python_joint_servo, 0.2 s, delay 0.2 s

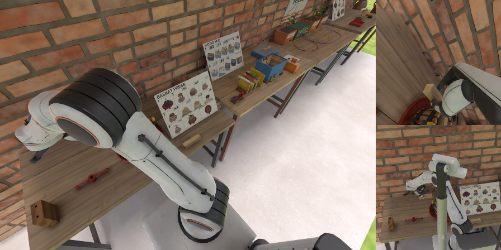R joints -33 27 101 -77 53 50, 659 200 225, 4 -47 -88, 100 5 2, 11, tips 22 43 176, 22 88 178, 10 64 89, -14 60 80, -31 59 72. Torso joints 581. Base. Camera 2 111 862, 50 -39 -77, -62 -79 0
arm.servo_j([-0.573, 0.474, 1.766, -1.336, 0.930, 0.877])
arm.gripper.move(0.011)
arm.move_thumb(0.022, 0.043, 0.176)
arm.move_index(0.022, 0.088, 0.178)
arm.move_middle(0.010, 0.064, 0.089)
arm.move_ring(-0.014, 0.060, 0.080)
arm.move_little(-0.031, 0.059, 0.072)
torso.move(0.581)
base.move(0.000, 0.000, 0.000)

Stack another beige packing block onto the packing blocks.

arm.servo_j([-0.423, 0.336, 1.897, -1.335, 0.843, 0.822])
arm.gripper.move(0.000)
arm.move_thumb(0.024, 0.072, 0.166)
arm.move_index(0.027, 0.059, 0.167)
